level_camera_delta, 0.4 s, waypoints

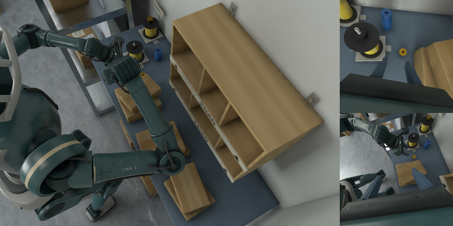R -155 740 513, -25 82 51, 90 0 44, 82. L -164 979 718, 56 81 18, 28 1 -96, 47. Base. Camera 1053, 2 90 44, 100 -2 0

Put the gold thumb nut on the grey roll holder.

R500500500 L532519494498522502500 B500500500
